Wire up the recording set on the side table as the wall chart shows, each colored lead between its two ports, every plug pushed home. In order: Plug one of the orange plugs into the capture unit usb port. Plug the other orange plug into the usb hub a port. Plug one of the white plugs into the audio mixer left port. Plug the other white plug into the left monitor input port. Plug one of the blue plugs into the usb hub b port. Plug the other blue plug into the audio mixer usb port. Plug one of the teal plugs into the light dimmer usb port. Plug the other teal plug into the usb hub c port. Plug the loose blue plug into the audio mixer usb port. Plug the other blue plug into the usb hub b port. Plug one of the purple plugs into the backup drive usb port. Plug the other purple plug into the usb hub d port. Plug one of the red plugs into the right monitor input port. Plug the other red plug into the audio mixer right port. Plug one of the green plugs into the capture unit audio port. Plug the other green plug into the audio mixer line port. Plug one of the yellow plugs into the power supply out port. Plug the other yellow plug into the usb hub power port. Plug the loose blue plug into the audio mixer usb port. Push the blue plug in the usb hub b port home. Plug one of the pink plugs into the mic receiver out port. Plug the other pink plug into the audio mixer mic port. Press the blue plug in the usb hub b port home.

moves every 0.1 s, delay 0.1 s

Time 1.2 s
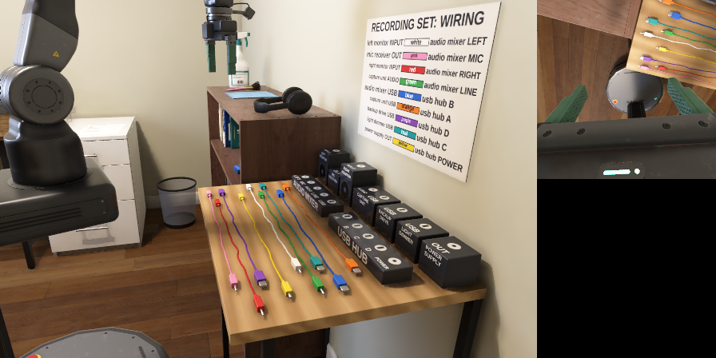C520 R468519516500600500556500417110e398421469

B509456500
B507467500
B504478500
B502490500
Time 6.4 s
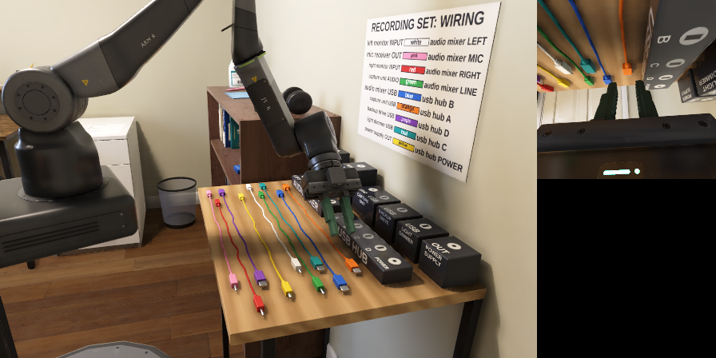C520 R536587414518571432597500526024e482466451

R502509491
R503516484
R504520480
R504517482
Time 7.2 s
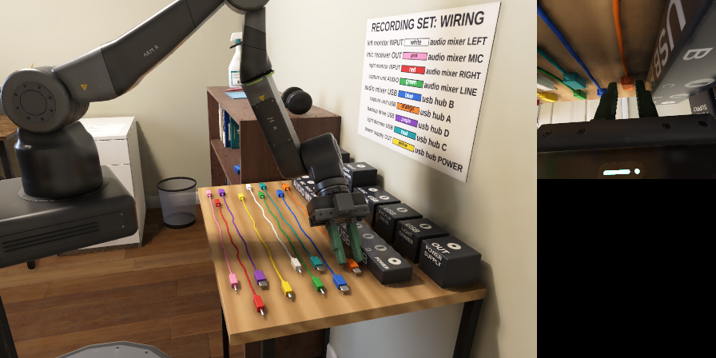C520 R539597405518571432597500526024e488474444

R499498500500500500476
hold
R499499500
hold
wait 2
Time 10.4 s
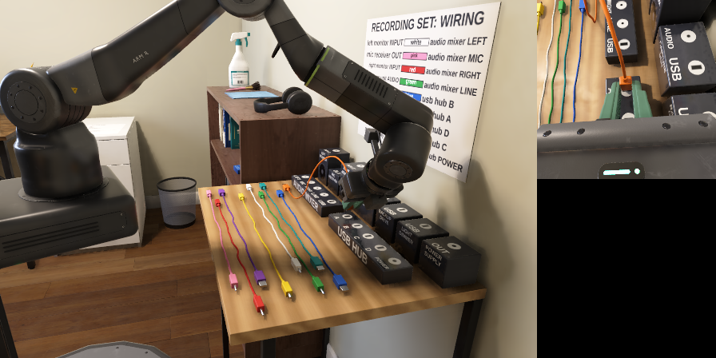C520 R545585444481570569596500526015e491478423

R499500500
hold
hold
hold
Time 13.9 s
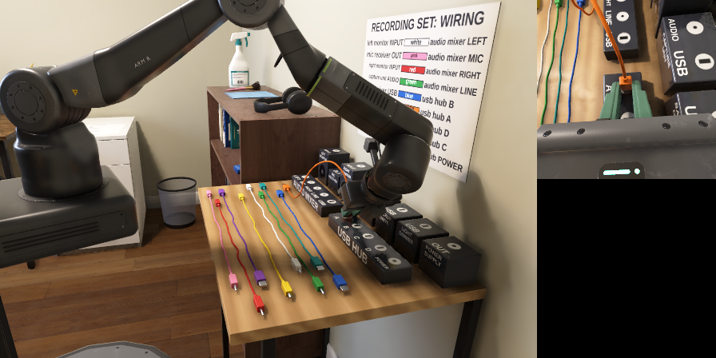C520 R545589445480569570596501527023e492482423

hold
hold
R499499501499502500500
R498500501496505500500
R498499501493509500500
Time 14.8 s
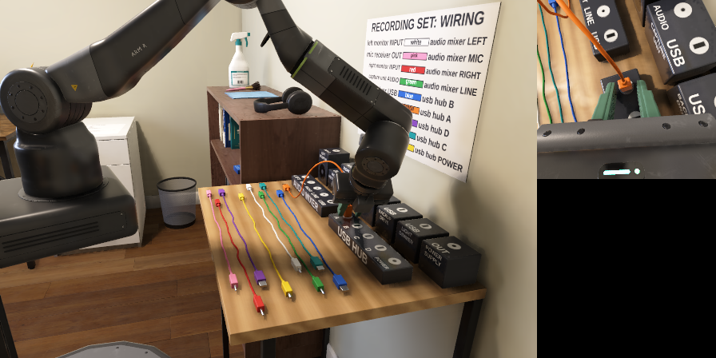C520 R545590445497579561600504500028e488473425

R498498502490528501500
R498499501492528501500
R499499501493529501500
R499499501493529502500
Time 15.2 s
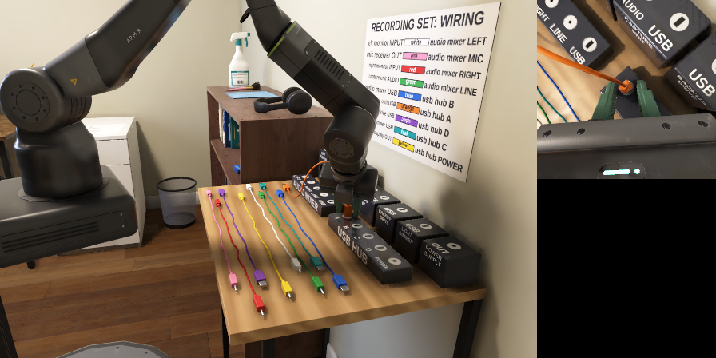C520 R544590446518586547591504459028e482463431

R499499501494530503500
R499499501495530504500
R499500501495531504500
R499500500496530503500
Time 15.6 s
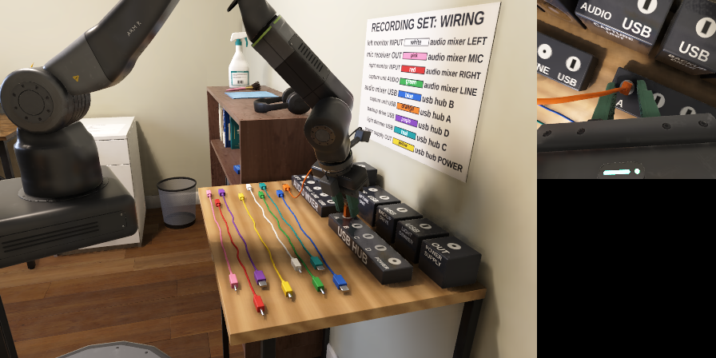C520 R544590446530591529564503424028e478457438

R499500500497528502500
R498500500497523501500
R499499501498516500500
R499499501499510499472
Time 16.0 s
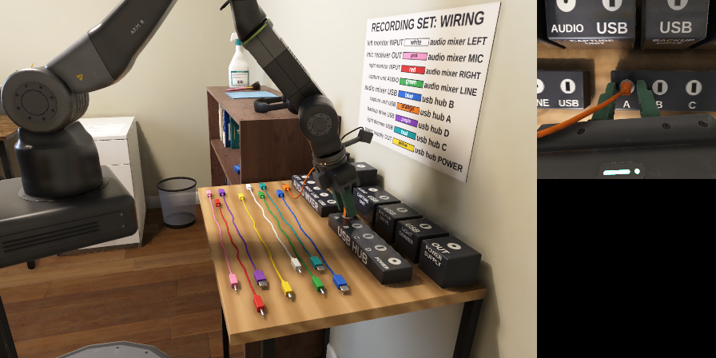C520 R544590446535593512532501405028e476456446

hold
R499500500500501500500
hold
R499499500
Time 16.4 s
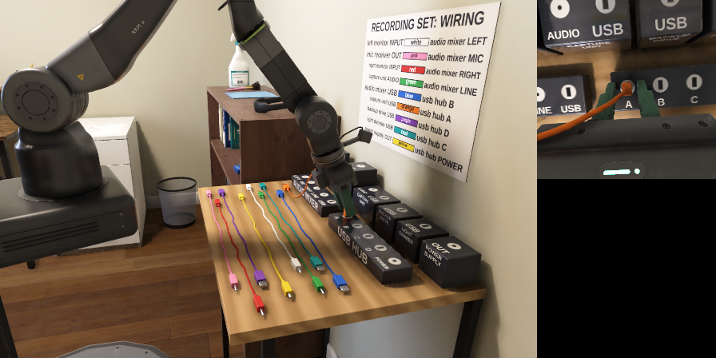C520 R544590446536593510526500404028e475456448

hold
hold
hold
hold
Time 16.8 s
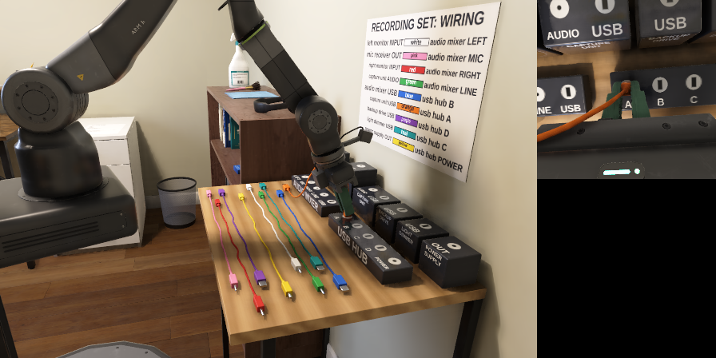C520 R544590446536593510526500404011e475456448

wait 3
R499495500
R499490500
R498483500
R499476501
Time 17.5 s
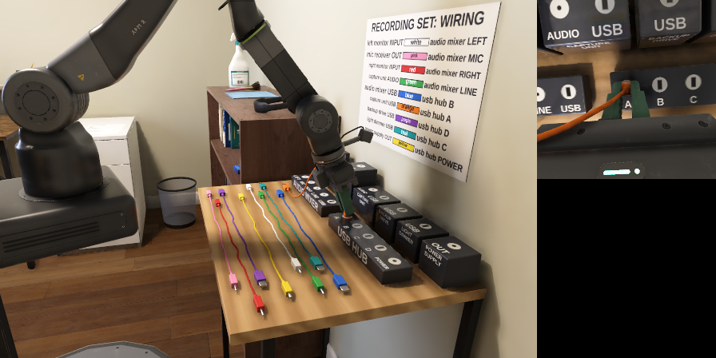C520 R545589446536593510526500404011e475455448

R499467501
R500462501
R504463502
R509469505
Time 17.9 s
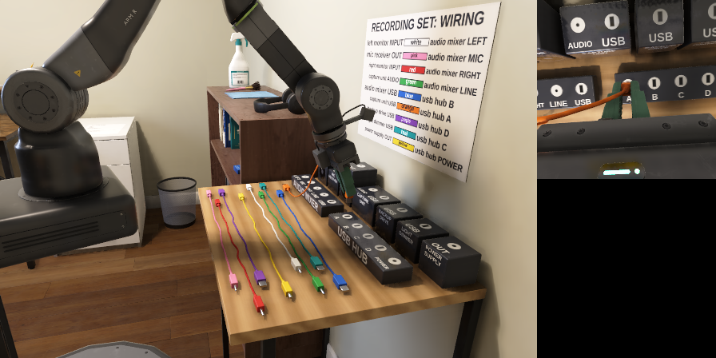C520 R545576446536593510526500404011e467448447

R520476510
R529482514
R536490517
R538497518
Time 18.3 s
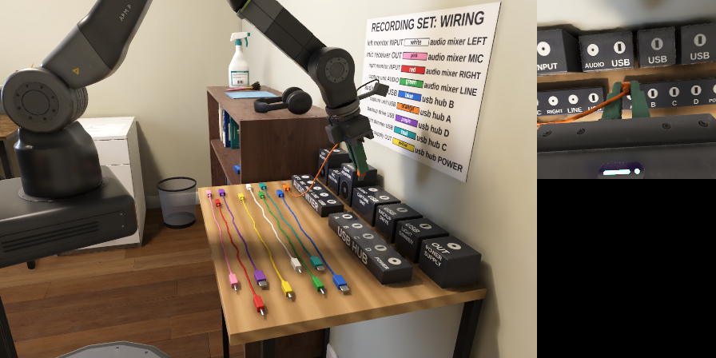C520 R553566450536593510526500404011e466446447

R531504514
R520511509
R510520505
R503527503
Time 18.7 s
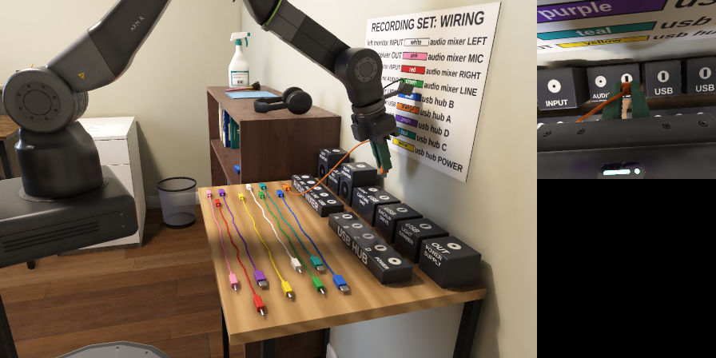C520 R566567456536593510526500404011e473454451

R500525501
R499517500
R499508500
hold
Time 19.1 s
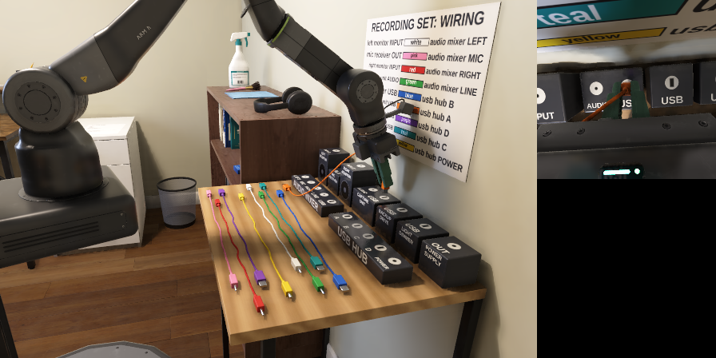C520 R568577456536593510526500404011e478460452

hold
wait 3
R499501500
R499503500
R499504500
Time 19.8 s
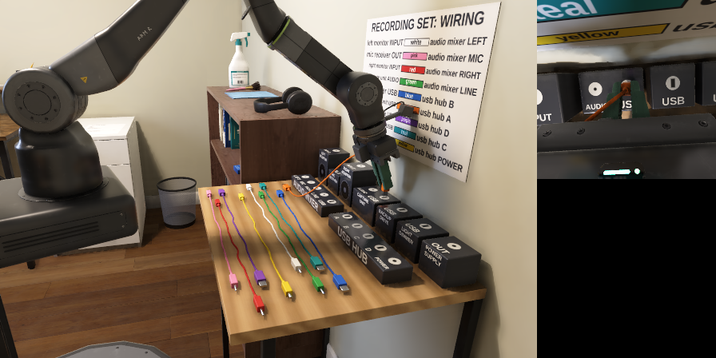C520 R568578456536593510526500404011e478461452

R498504500
R498504500
R499506500
R499506500
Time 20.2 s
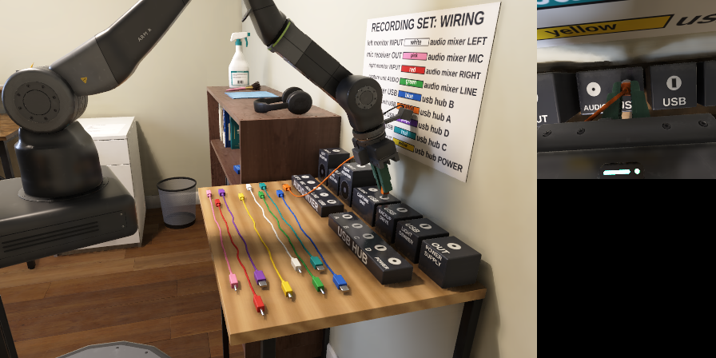C520 R568580456536593510526500404011e479462452

R499506500
R499508500
R499509500
R499510500
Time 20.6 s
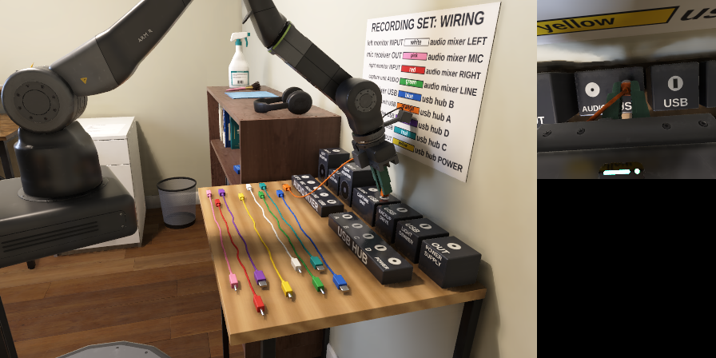C520 R568581456537593510526500404011e480463452

R499509500
R499511500
R500500500500500500500
hold
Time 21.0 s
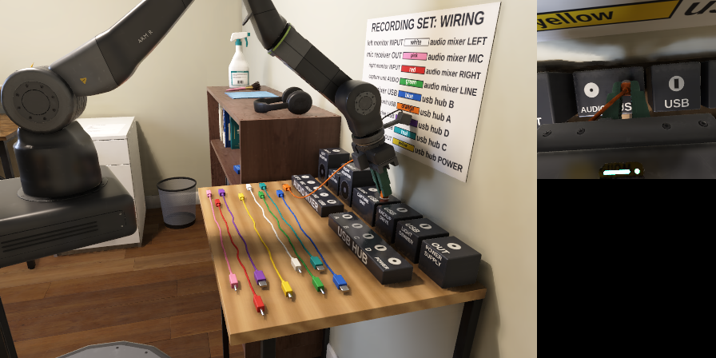C520 R568582456537592510526500404011e480463452

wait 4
R499499500500500500500
hold
hold
hold
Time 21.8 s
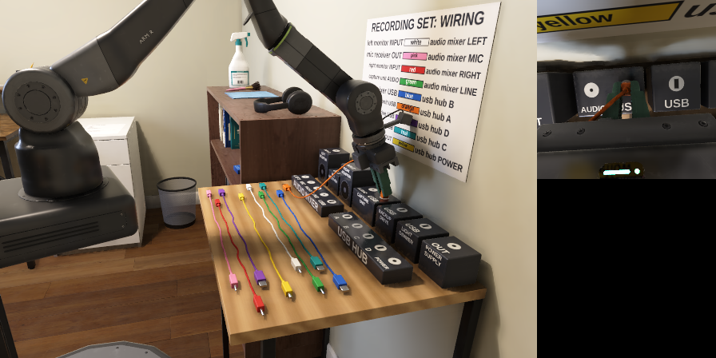C520 R568582456536593510526500404011e480463452

R499499500500500500514
R499499500500500500512
hold
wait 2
R497495500
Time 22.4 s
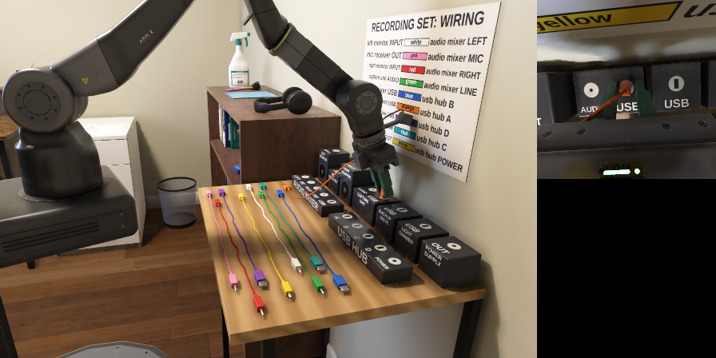C520 R568582456536593510526500404023e480463452

R494489499
R489476499500501500500
R484464498501501500500
R478461503504505502500
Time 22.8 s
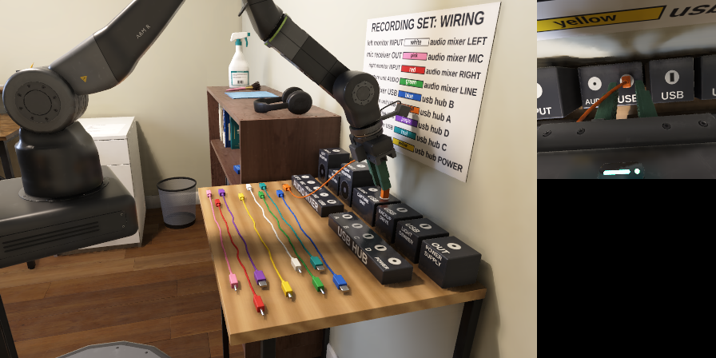C520 R565576456536593510526500403023e477459452

R473467509508510505500
R469478519514516509500
R466488527519522513500
R461497533522526517500
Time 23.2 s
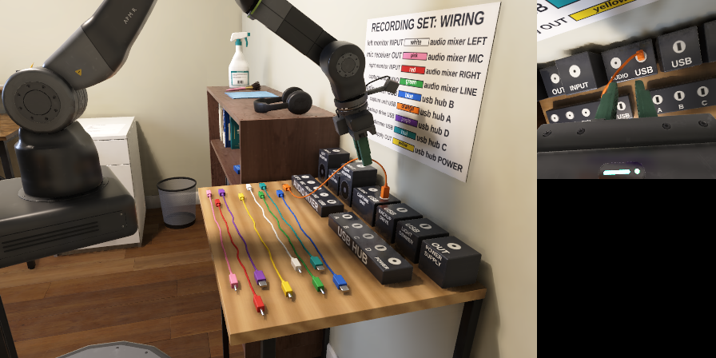C520 R553564461530593519507517402023e467447450

R458502536523529520500
R457508537523531523500
R458514536522531526500
R459520535521530528500
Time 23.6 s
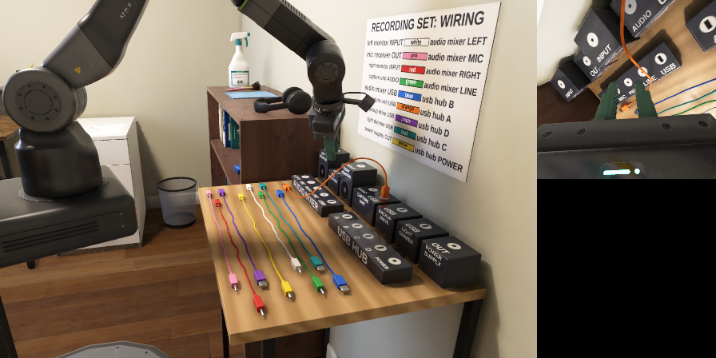C520 R536565476515591539458542420023e462444451

R460524534519529529500
R462528532517526530500
R465530530515524529500
R472528524513521526500
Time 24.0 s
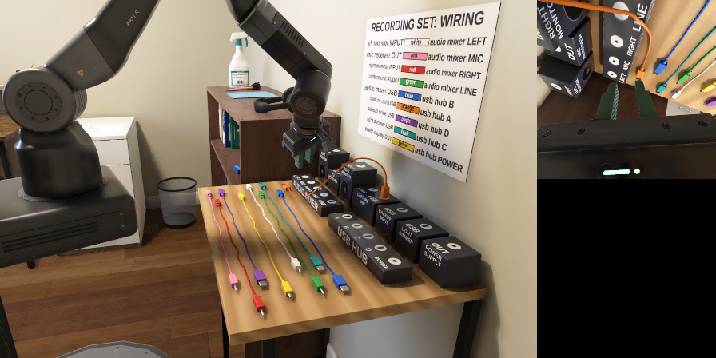C520 R520576490499581559416531456023e467449452

R479525518510516522500
R487520510507511516500
R494514504504506511500
R498507500502503506500
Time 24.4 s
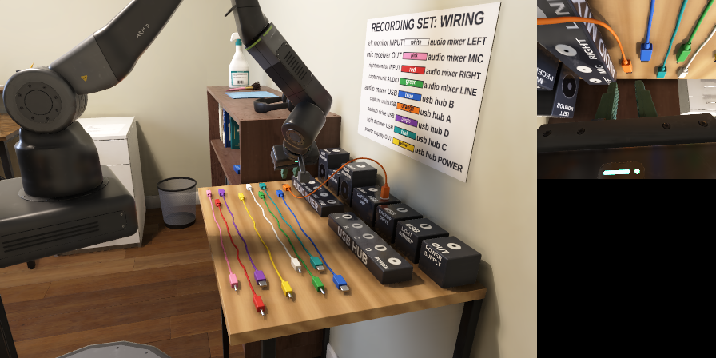C520 R513586497491571570403509479023e476458454

R499503500
hold
hold
R498504505
R498510510
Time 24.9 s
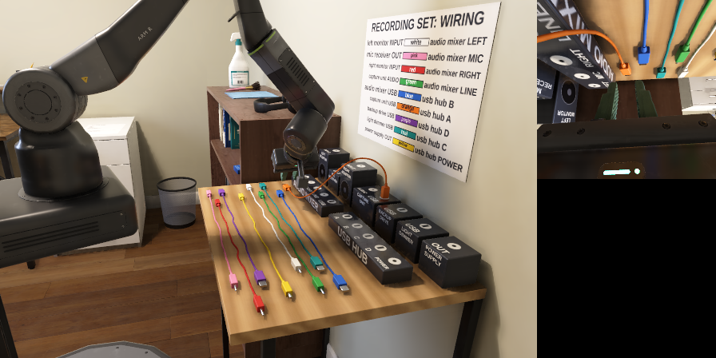C520 R513587497490570571402506480023e478461454

R497517517
R496520520
R496517519500501500500
R497512513
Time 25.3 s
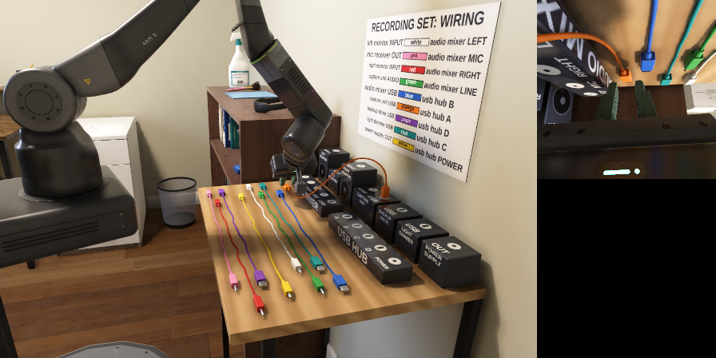C520 R512594503490570571402506480023e480466458

R498506507
hold
hold
R499499499500500500477
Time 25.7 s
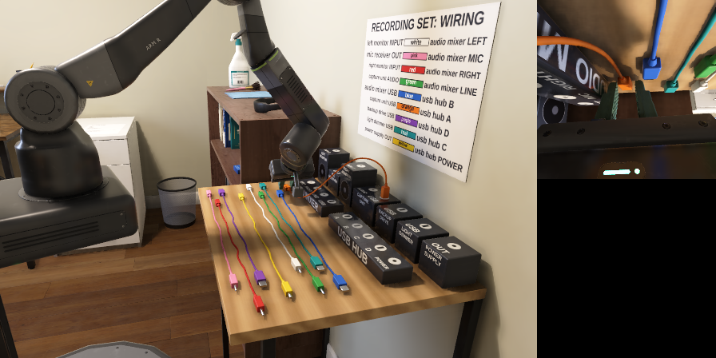C520 R511597507490570571402506481023e481469461

hold
hold
hold
hold
hold
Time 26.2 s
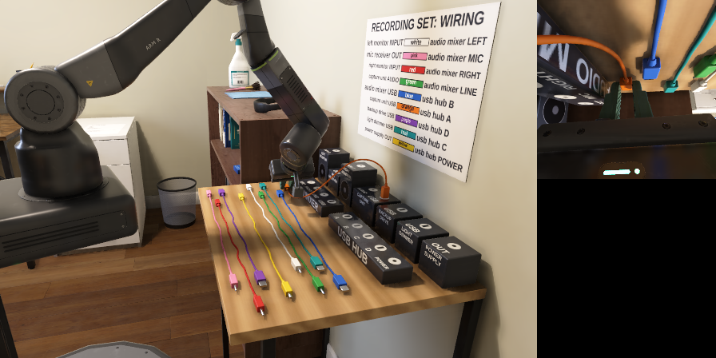C520 R511597507490570571402505481015e481469461

hold
hold
R499493500500499498500
R499485500500497496500
R500472500501493493500
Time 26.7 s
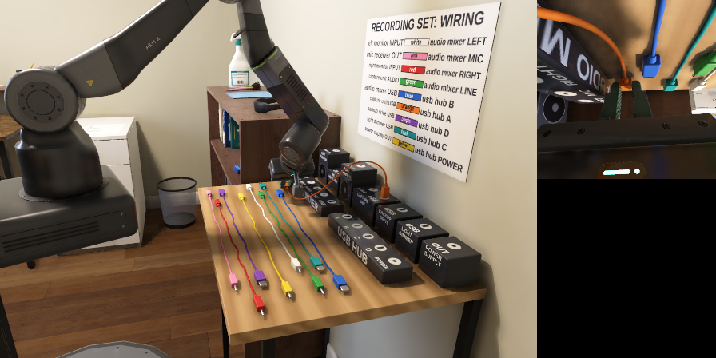C520 R512595507491570571402507480015e481468461

R500463498502489490500
R503461493502483485500
R506467487503478480500
R509478482504475477500
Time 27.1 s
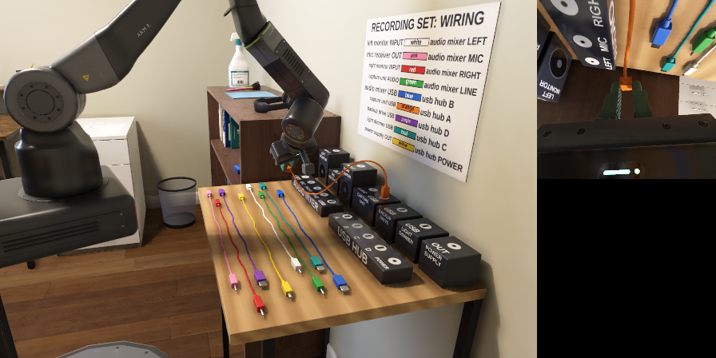C520 R513581505490570570411525462015e474458458

R511486479504474475500
R511490478504474475500
R511490478504474475500
R511490478504473475500
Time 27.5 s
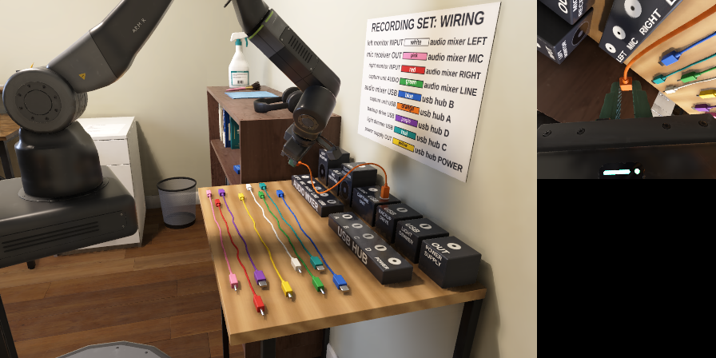C520 R517575496488570570446555436015e473455452

R511490477504473475500
R511491477505473475500
R512493477505473475500
R512494476505473475500
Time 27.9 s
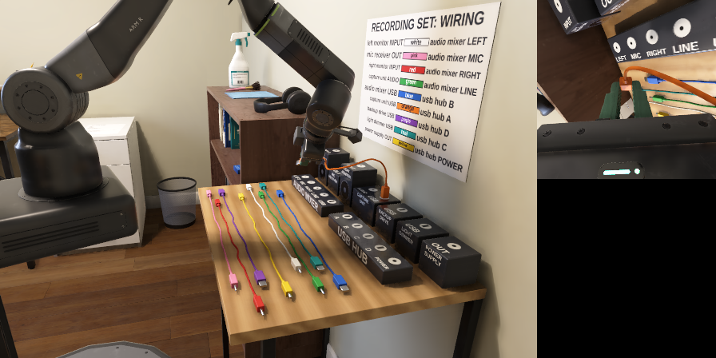C520 R523571486486570570498570429015e474454447

R512495475505474475500
R513495474505474475500
R514497473505473475500
R514499472506473475500
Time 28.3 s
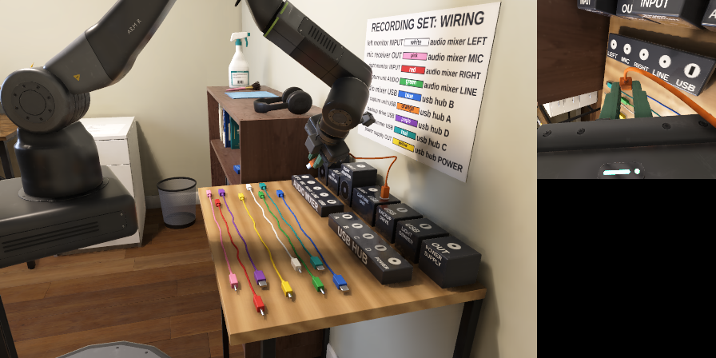C520 R529569475485570569550566444015e476456441

R514500472506473475500
R515500471506474475500
R516502470506474475500
R516504468506473475500
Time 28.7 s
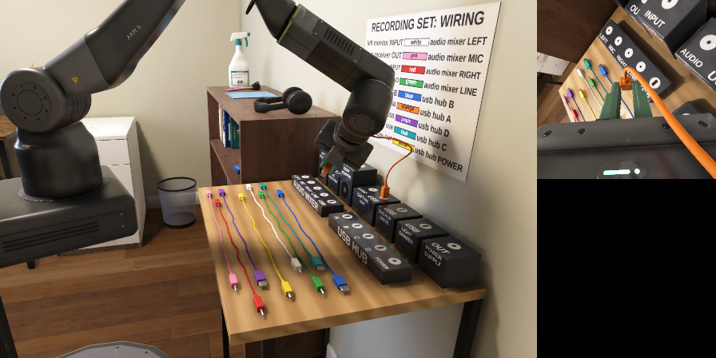C520 R535570462483570569587544476015e480460434

R516506468506473475500
R515508470506476477500
R513511474505479480500
R509520481503485486500
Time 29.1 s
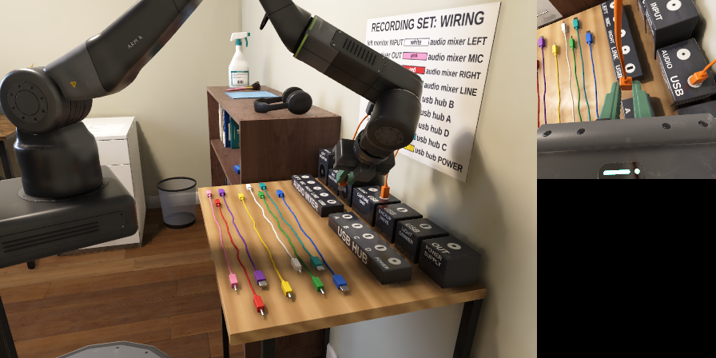C520 R542573449482570569598512514015e485467427

R505528489502491491500
R502527496501496496500
R500518499
R499509500
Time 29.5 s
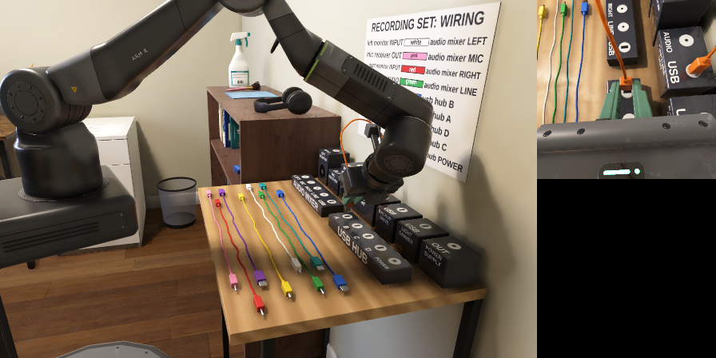C520 R545584445481570568596500527015e490477423

hold
hold
hold
hold
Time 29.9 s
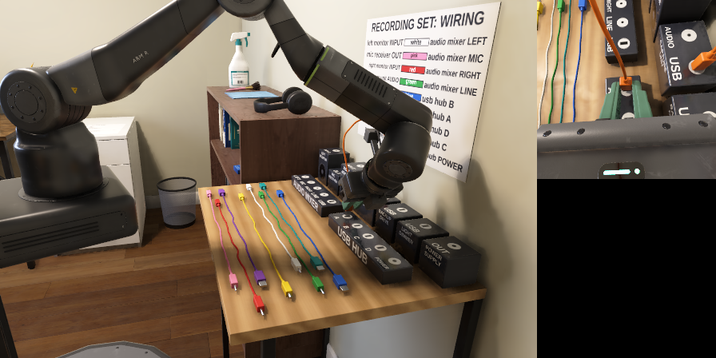C520 R545585444481571568596500526015e491478423

hold
hold
hold
hold
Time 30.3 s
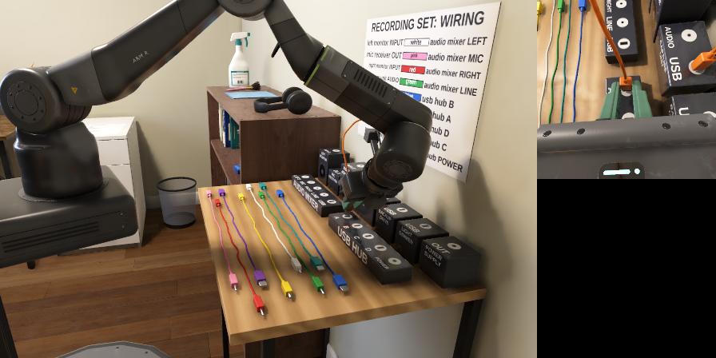C520 R545585445481571568596500526015e491478423

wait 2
R498500501
R498502501
R499503501
R499504501
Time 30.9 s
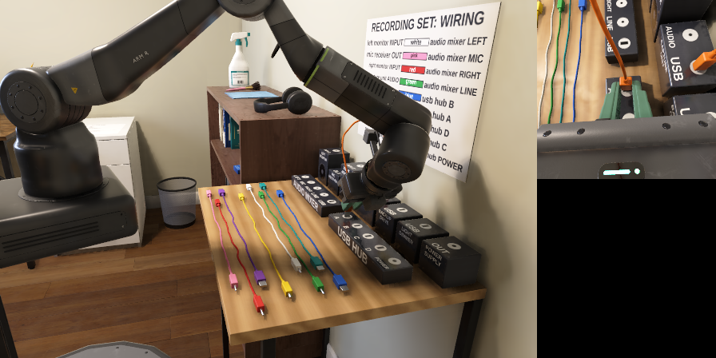C520 R545586445481571568596500526015e491478423

R499504500
R498506500
R499507501
R499507501
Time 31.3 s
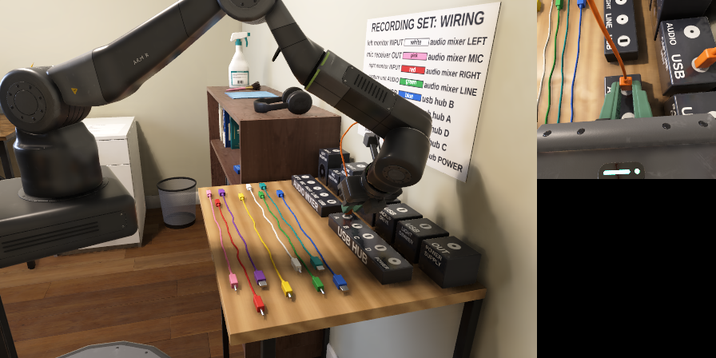C520 R545588445481570569596500526015e491480423

R499507501
R498508501
R499509501
R499509501
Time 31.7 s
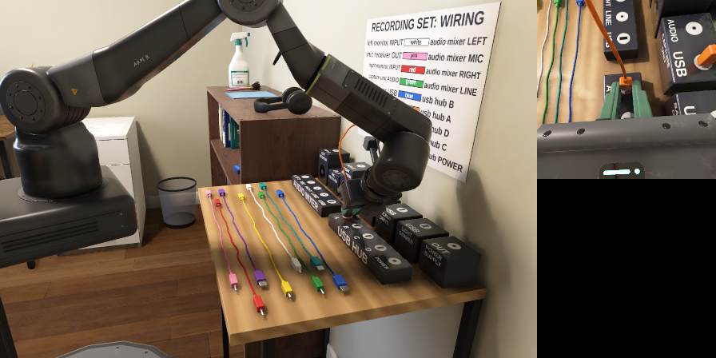C520 R545589445481570569596500526015e492481423

R499511501
R499500501499500500500
hold
hold
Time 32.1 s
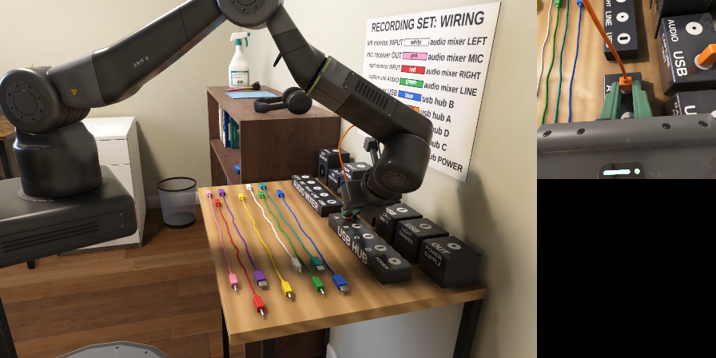C520 R545589445480569569596500527015e492482422

hold
hold
hold
R499499500
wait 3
R499499500500500500514
R499499500500500500512
hold
hold
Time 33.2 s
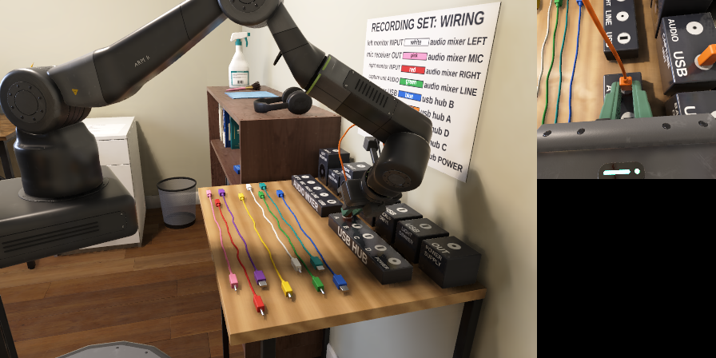C520 R545589445480570569596501527015e492481423

hold
hold
R499498499
R500493495499500499500
R502486489499501499493
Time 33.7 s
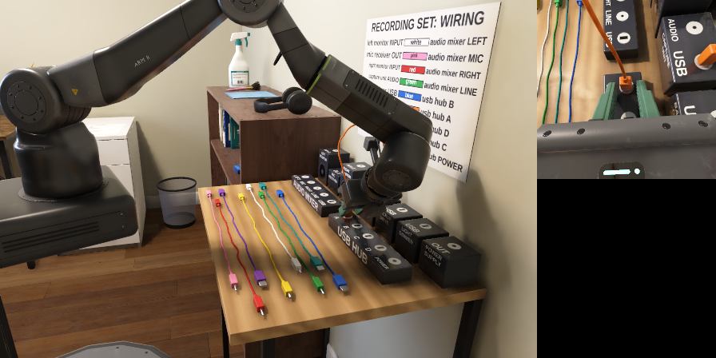C520 R545589444480570569596501527027e492481423

R503476479500501500500
R500471472499503503500
R490474474498508508500
R476481482497513513500
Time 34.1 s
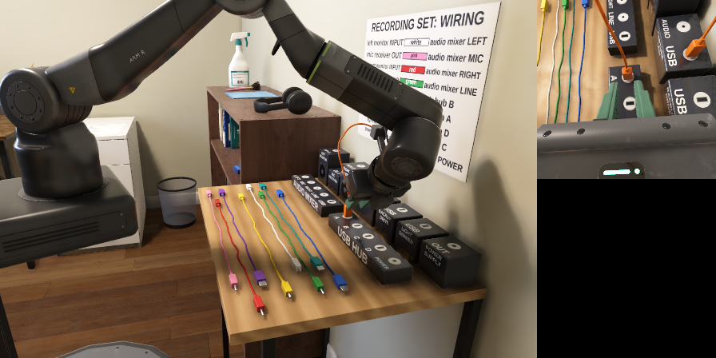C520 R546580436481571568597502524020e489477419

R461490488495519519500
R450495493493524523500
R442497495492527527500
R440497497492529529500
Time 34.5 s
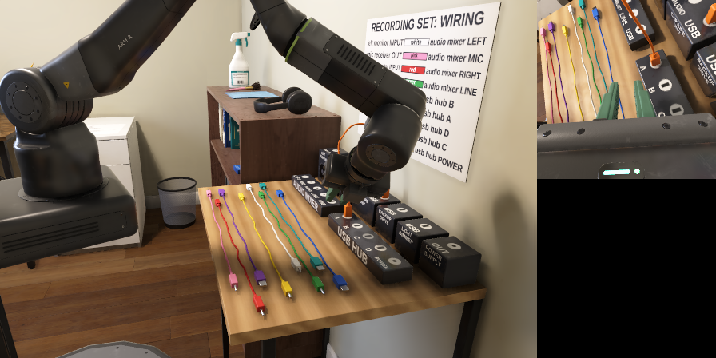C520 R531575430482570569596528497020e482466415

R443498502492530530500
R449498511492530530500
R456498522491530530500
R462498532491529529500
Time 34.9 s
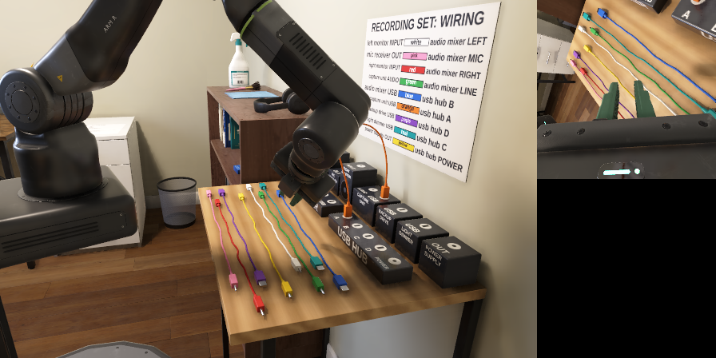C520 R508575431482570569565561455020e473454414

R470498543492529529500
R476498551492530530500
R480498557492530530500
R482498560492530530500
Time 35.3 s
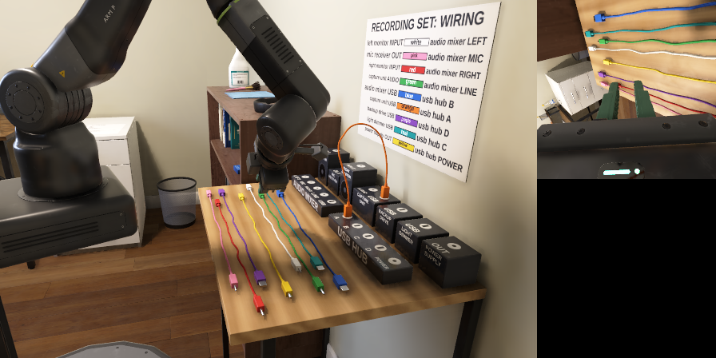C520 R495574449481571568508570429020e468448424

R483499560492531529500
R485502559491531529500
R488506557492530529500
R492511554492529528500
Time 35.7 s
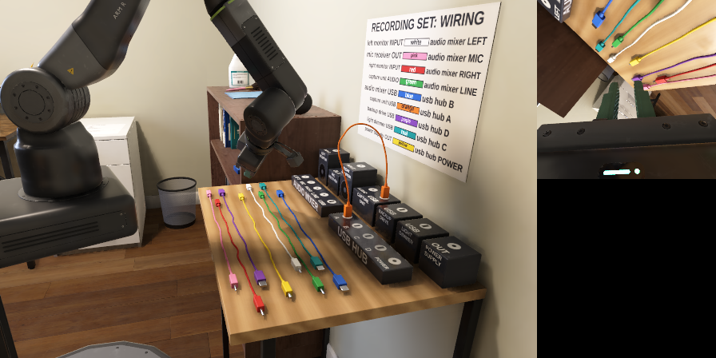C520 R488574474481571568448551432020e465445440

R497516546493527525500
R501519536494523522500
R503519523496519518500
R503517513496516515500
